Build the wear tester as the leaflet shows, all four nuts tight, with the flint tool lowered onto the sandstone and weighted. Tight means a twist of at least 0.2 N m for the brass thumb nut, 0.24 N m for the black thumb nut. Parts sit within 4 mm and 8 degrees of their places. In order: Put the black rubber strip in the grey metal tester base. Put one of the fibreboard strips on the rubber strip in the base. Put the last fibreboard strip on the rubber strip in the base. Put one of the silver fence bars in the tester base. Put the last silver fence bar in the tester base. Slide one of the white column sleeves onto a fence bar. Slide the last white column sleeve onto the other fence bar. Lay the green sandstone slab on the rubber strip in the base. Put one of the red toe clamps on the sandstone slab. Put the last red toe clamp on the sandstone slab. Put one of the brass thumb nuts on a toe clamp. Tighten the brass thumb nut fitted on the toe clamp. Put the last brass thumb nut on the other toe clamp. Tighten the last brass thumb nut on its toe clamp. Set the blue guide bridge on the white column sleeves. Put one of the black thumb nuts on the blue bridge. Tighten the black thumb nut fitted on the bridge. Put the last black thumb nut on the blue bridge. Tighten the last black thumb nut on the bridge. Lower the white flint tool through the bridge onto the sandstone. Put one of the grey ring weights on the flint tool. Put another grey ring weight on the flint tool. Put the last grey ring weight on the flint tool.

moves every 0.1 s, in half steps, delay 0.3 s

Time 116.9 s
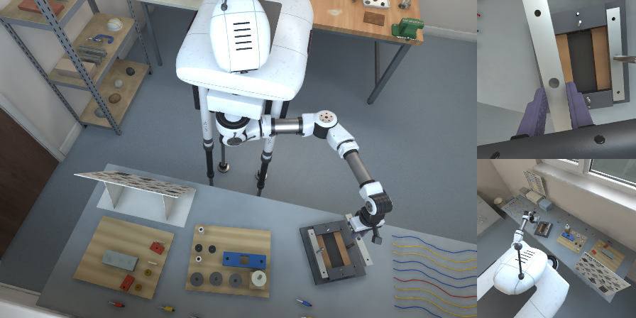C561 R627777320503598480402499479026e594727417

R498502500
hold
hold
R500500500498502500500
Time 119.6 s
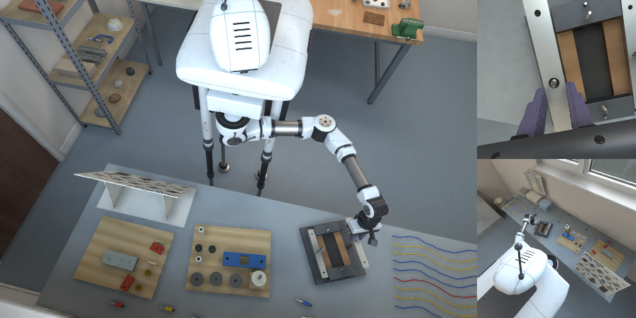C561 R629791319503597477401499483026e595735418

R500540500
R500534500
R500524500
R500516500
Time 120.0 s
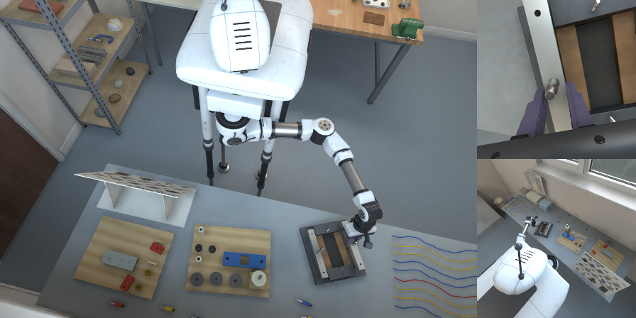C561 R629801319504597478402499482026e595740418

R500510500
R500508500
R500508502
R500508502
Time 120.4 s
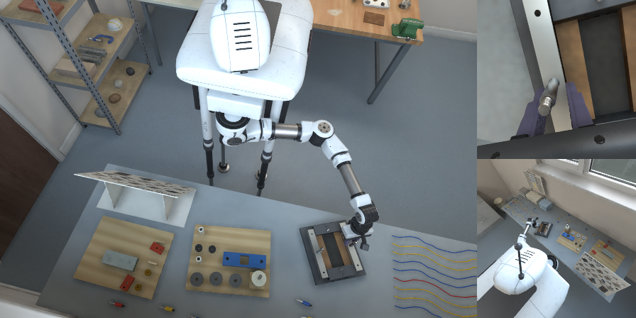C561 R629807319504597478402500482026e595743417

R500508500
R500506500
R500504500
hold
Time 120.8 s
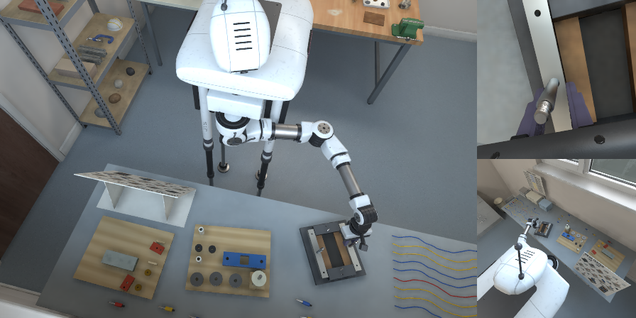C561 R629809319504597478402500482026e595744417

hold
R500502500502500500515
R500502500502500500508
hold
hold
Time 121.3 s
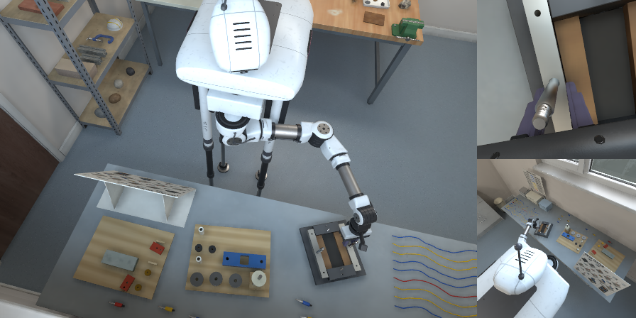C561 R629810319504597477402500482026e595745417

R498500500500500500500
hold
R500484500
R500458500
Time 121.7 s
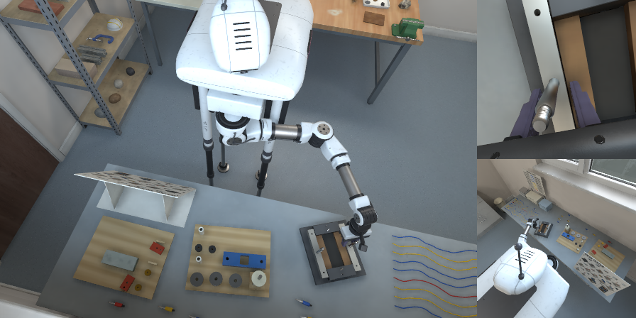C561 R629810319504597478402500482034e595745417

R498422502e501470508
R494392501
R486384502500500500504
R473400502502500500500
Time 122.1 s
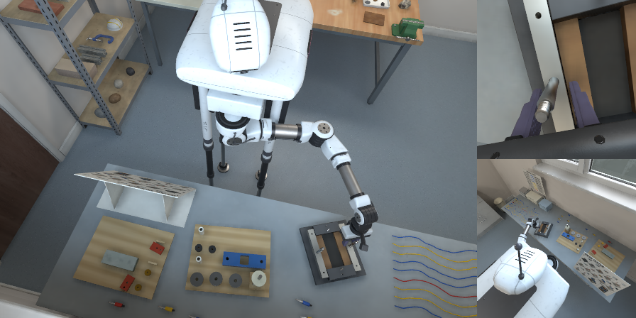C561 R629807319504597478402500482034e595743417

R455434503
R432472505504500501500
R407500509
R383510511506500501500
